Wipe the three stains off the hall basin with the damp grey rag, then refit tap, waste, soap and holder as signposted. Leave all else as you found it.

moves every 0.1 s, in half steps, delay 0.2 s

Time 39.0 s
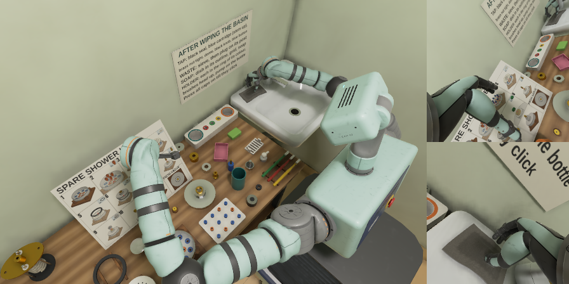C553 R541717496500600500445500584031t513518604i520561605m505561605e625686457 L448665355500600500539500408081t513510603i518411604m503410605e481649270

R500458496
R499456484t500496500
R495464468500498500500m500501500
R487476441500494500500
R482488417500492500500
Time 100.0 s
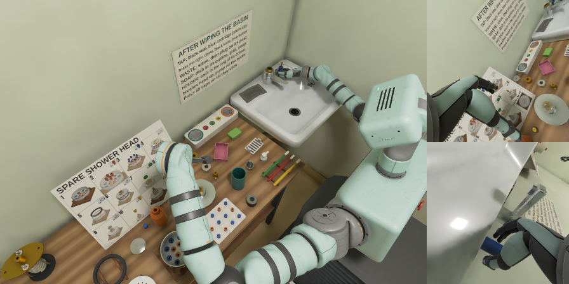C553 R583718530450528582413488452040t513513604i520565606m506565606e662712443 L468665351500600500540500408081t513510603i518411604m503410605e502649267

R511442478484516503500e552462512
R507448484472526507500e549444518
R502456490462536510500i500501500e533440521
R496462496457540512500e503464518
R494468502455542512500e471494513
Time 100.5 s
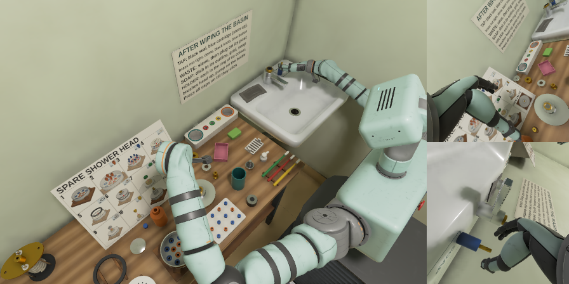C553 R586705525463540584407479469052t513507604i520571606m506572606e675700447 L468664351500600500540500408081t513510603i518411604m503410605e502648267

R494474508453546512500e450508510
R494476510453546514500e440506509
R494480510455546512500
R494482510455546512500
R493484512453544512500
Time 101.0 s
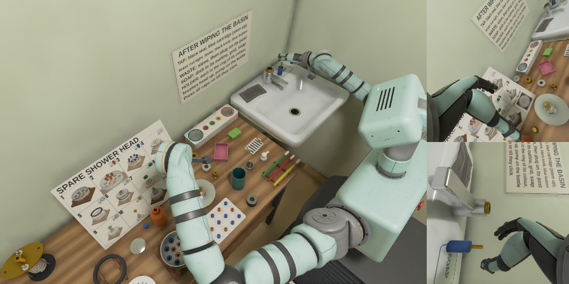C553 R585699527489571570408465520052t513507604i520572606m506572606e663699450 L468665351500600500540500408081t513510603i518411604m503410605e502649267

R493486512453544512500
R495488512453546512500
R495488514455546512500
R495490514456544510500
R497496512458540510500
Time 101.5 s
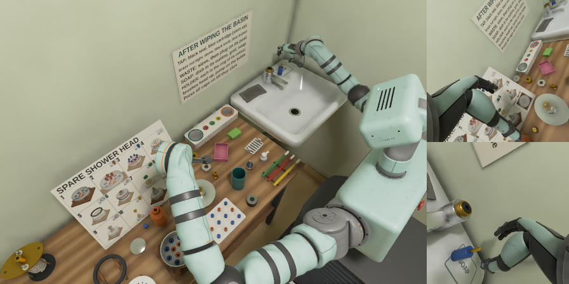C553 R583697529502592538428474565052t513507604i520572606m506572606e649693453 L468665351500600500540500408081t513510603i518411604m503410605e502649267

R498502508466534509500
R498504506476526507500
R502508504486516503500
R504510500
R502504498500502500500
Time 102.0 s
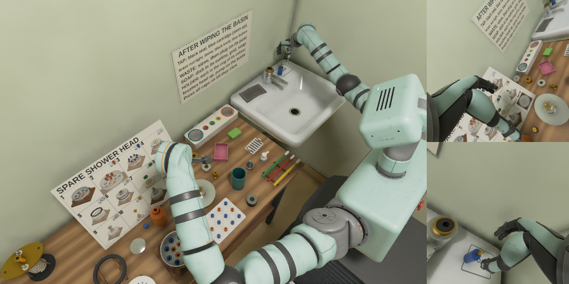C553 R582698532500600501459499591052t513507604i520572606m506572606e632679454 L468665351500600500540500408081t513510603i518411604m503410605e502648267

R502500498
hold
hold
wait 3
R504518496t500505500i500496500m500495500
R506538496
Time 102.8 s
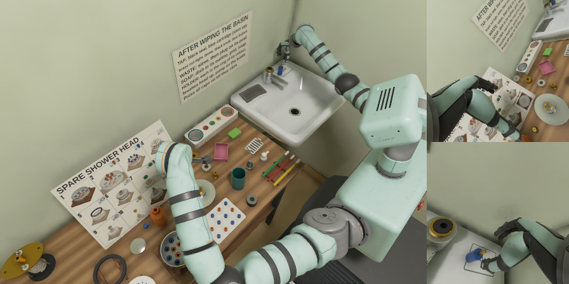C553 R582699532500600501460500592052t513507604i520572606m506572606e632680454 L468665351500600500540500408081t513510603i518411604m503410605e502648267

R506546496t500505500i500496500m500495500
R504548498t500504500i500495500m500494500
R502550498t500504500i500495500m500494500
R502546496t500504500i500495500m500494500
R502534496t500504500i500494500m500494500
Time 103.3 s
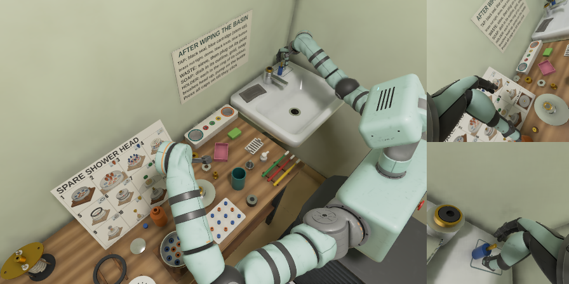C553 R582711532500600501460500592040t513513604i520566606m506565606e634687453 L468665351500600500540500408081t513510603i518411604m503410605e502648267

R504522498t499504500i500494500m500494500
R502508498t499504500i500494500m500494500
Rt500504500i500494500m500494500
Rt500504500i500494500m500494500
Rt500505500i500494500m500494500
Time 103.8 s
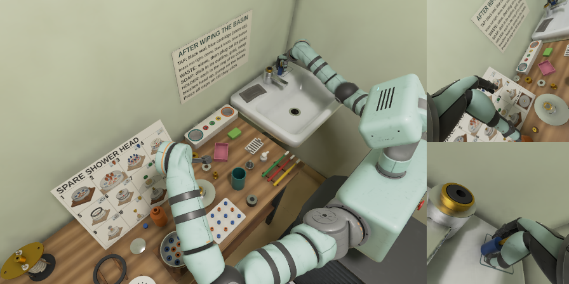C553 R582718532500600501460500592026t512518604i520557606m506556606e635690452 L468665351500600500540500408081t513510603i518411604m503410605e502648267

Rt500500499m500499500
Rt501506499i500497499m499497498
Rt501513497i499495498m499495497
Rt502517495i499493497m499493496
Rt501516496m500494497
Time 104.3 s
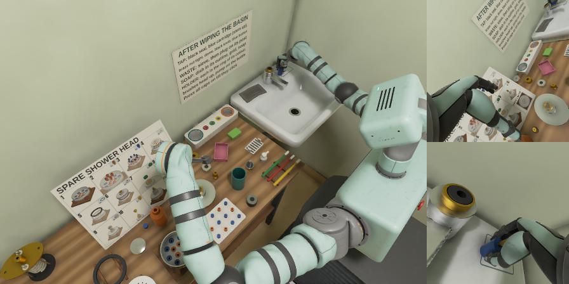C553 R582718532500600501460500592020t513519604i520553606m505551605e635690452 L468665351500600500540500408081t513510603i518411604m503410605e502648267

Rt501516496i499491497m500493497
R502492498i498491497
R502476498
R502456496
R494432490
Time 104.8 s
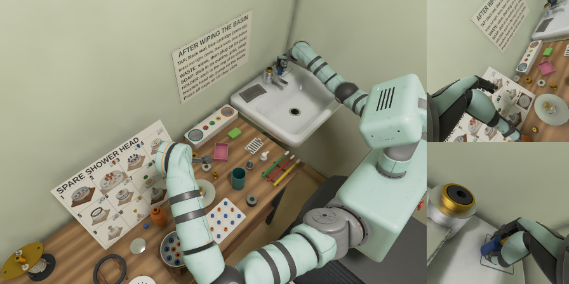C553 R582717532500600500460500592018t513521604i520553605m505551605e635689452 L468665351500600500540500408081t513510603i518411604m503410605e502648267

R487416483
R471408473
R456412460
R448424454
R448438454
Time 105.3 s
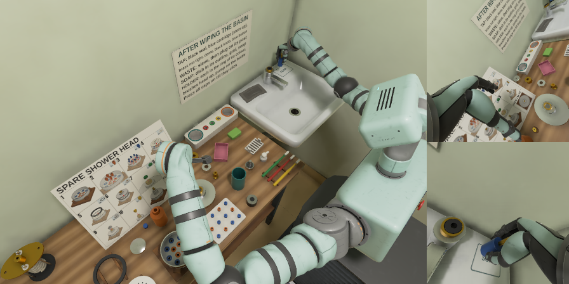C553 R577697528500600501460499592018t513521604i520553605m505551605e629680453 L468665351500600500540500408081t513510603i518411604m503410605e502648267

R456456460
R469472469
R483488479
R492500490
hold
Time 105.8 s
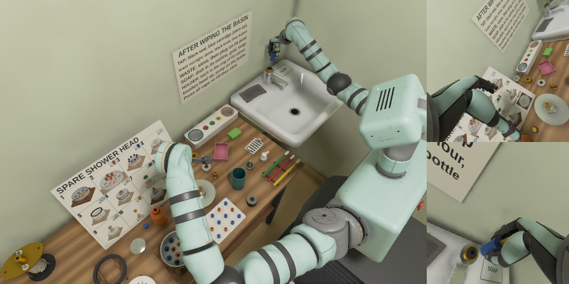C553 R565685517500600501460499592018t513521604i520553605m505551605e621676450 L467665351500600500540500408081t513510603i518411604m503410605e502648267

R502500498
hold
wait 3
R506498498
hold
hold
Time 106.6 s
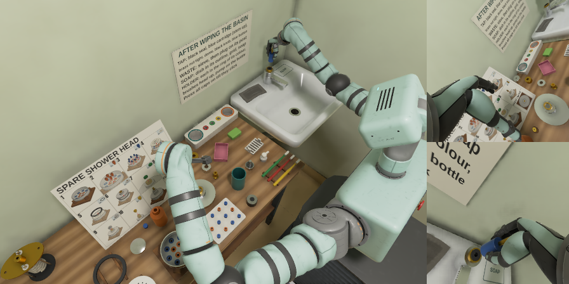C553 R564686517500600501460500592018t513521604i520553605m505551605e621677450 L468665351500600500540500408081t513510603i518411604m503410605e502648266

hold
Rt502523492i498487495m499490496
Rt503529489i498484494m499487495
Rt503529488
Rt504529488i497484494m500487494
hold
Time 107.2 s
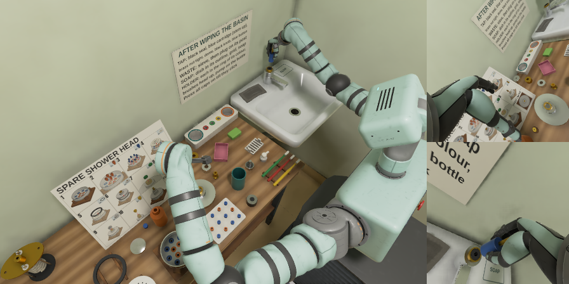C553 R564686517500600501460500592017t512522604i521552605m505550605e621677450 L468665351500600500540500408081t513510603i518411604m503410605e502648266

hold
hold
hold
hold
R504512498
R504526500
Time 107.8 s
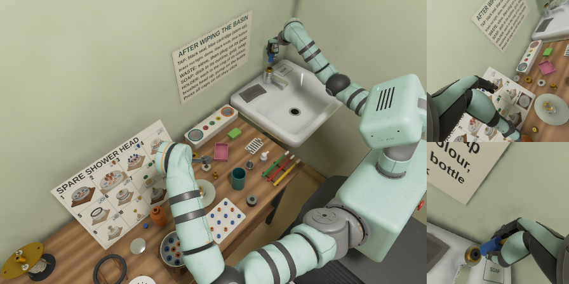C553 R564686517500600501460500592017t513522604i520553605m507551606e621677450 L468665351500600500540500408081t513510603i518411604m503410605e502648266

R504530500
R504530500
R504524500
R504520498
R504516498
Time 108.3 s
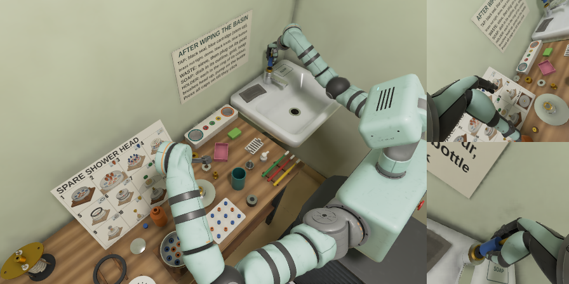C553 R564694517500600501460500592017t513522604i520553605m507551606e623682450 L468665351500600500540500408081t513510603i518411604m503410605e502648266

R502510498
R502504498
hold
hold
R504494498500500500500
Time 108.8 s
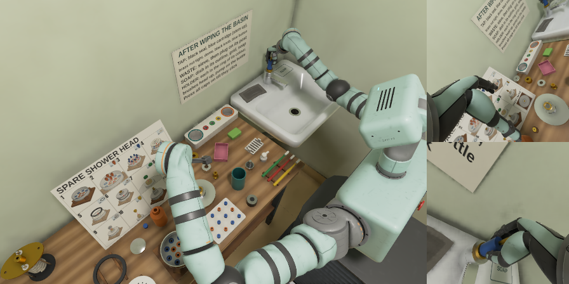C553 R564697517500600501460499592017t513522604i520553605m507551606e623684450 L468665351500600500540500408081t513510603i518411604m503410605e502648266

R504488498504500500500
R504490498508500498500
R504494498510500498500
R502496496510500498500
R502498496508500498500
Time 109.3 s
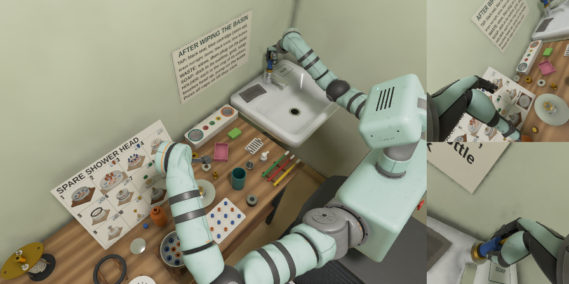C553 R564696517501600505460496592017t513522604i520553605m507551606e624685450 L467665351500600500540500408081t513510603i518411604m503410605e502648266

R502498498
hold
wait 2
Rt503528489m498486493
hold
hold
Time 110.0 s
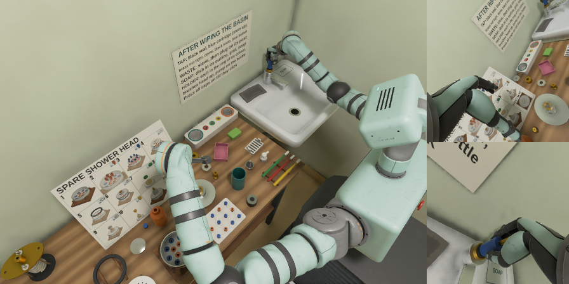C553 R564696517502600510460492591017t513522604i520553605m507551606e625686450 L468665351500600500540500408081t513510603i518411604m503410605e502648266

hold
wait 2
R502500498
R502502498
R502504498
R504504498502500500500
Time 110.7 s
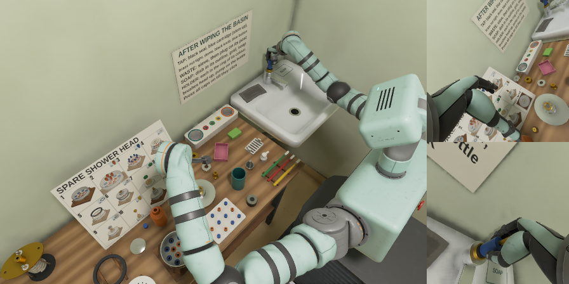C553 R564696517502600510460492591017t513522604i520553605m506551606e625687450 L468665351500600500540500408081t513510603i518411604m503410605e502648266

R504504498
hold
R502504498
hold
hold
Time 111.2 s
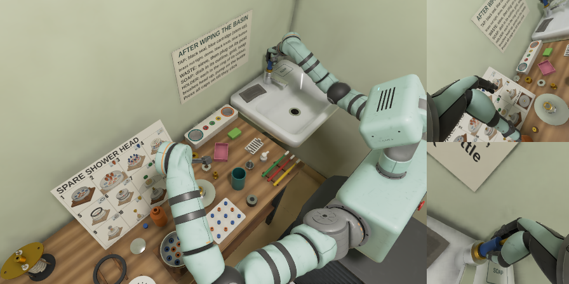C553 R564697517502599510460491591017t513523604i520553605m506551606e625687450 L468665351500600500540500408081t513510603i518411604m503410605e502649267

hold
hold
hold
R504504500
R504506500
R502508502
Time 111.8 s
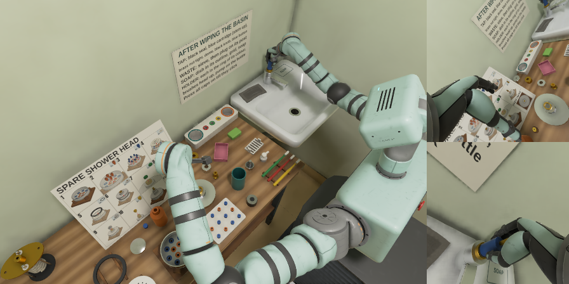C553 R564697517502599510460491591017t513523604i520553605m506551606e625688450 L468665351500600500540500408081t513510603i518411604m503410605e502649267

R502510502
R502510500
R502510500
R502512502
hold
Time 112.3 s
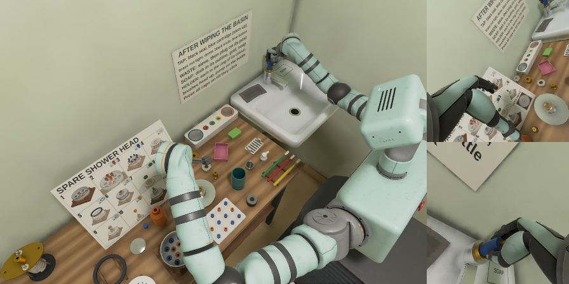C553 R564698517502599511460491591017t512522604i520553605m506551606e625688450 L468665351500600500540500408081t513510603i518411604m503410605e502649267

hold
hold
hold
R502512502
R502514502
R500516502
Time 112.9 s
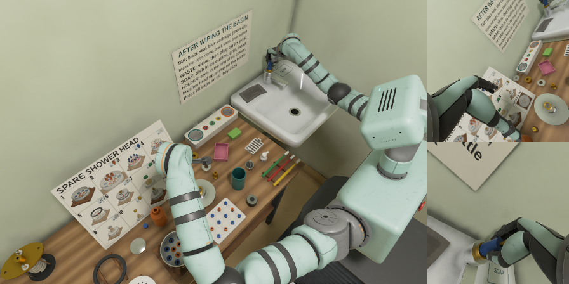C553 R564698517502599511460491591017t512522604i520552605m506550605e625688450 L468665351500600500540500408081t513510603i518411604m503410605e502649267

R500518504
R500518504
R500520504t505530488
hold
hold
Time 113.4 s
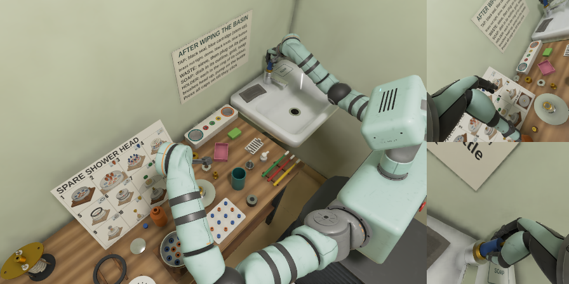C553 R564698517501599511460490591017t512521604i520551605m506550605e625688449 L468665350500600500540500408081t513510603i518411604m503410605e501649267

R500520504
hold
hold
hold
R504514502
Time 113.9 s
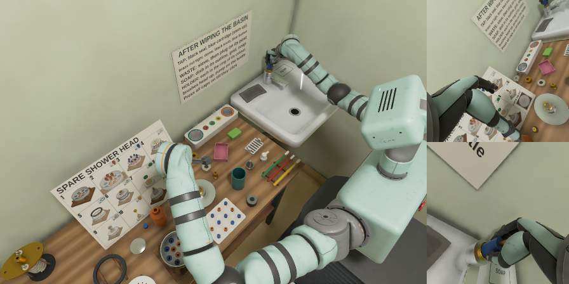C553 R564699517502599511460491591017t511521604i520551605m506549605e625688449 L468665351500600500540500408081t513510603i518411604m503410605e501649267

R502518502
R502518502
R502518502
R502518502
R502518502
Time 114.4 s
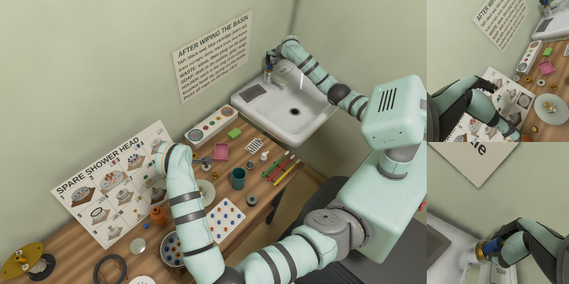C553 R564701517502599511460491591017t511521604i520551605m506550605e626689449 L468665351500600500540500408081t513510603i518411604m503410605e502649267

hold
hold
R500514502
hold
hold
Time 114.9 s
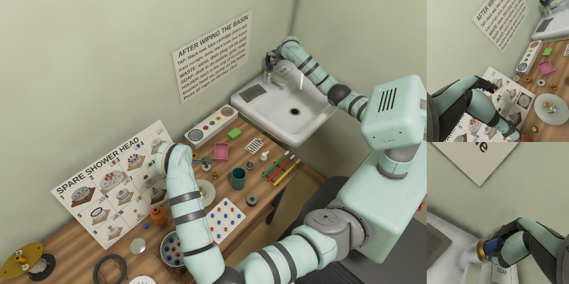C553 R564701517502599511460491591017t511521604i520551605m506550605e626689449 L468665351500600500540500408081t513510603i518411604m503410605e501649267

R502504500t504523492i498489496m499490495
R504498500t501508499i499496499m500496499e504494504
R504498500t500499500i500501500m500501500
R504498498t500499500
R504496498t500499500i500502500m500502500
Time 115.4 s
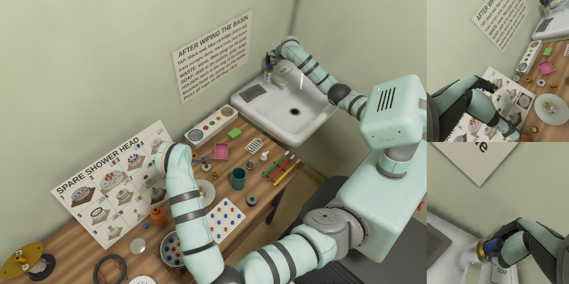C553 R564701518502599510460491591019t511519605i520552605m506550605e627689450 L467665351500600500540500408081t513510603i518411604m503410605e502649267

R504492498498500500500t500499500i500502500m500503500
R504476496492500502500t500496500i500506500m500508500
R502460496488500503500t501495500i500508500m500511500
R504456496488500503500t501497500i500507500
R504462496490500502500t501500500
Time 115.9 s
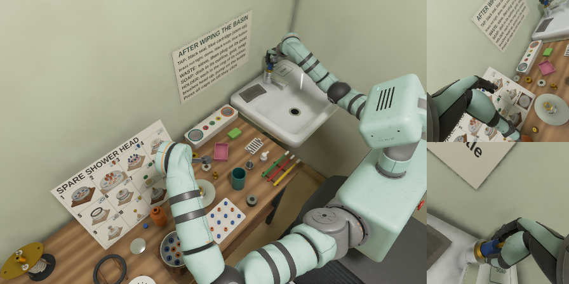C553 R564697517501600505460496592030t511515604i520558605m506558605e625685450 L468664351500600500540500408081t513510603i518411604m503410605e502648266

R504478498i500502500
hold
Rt501501500
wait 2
R504498496t500505500i500495500m499495500
R504500494
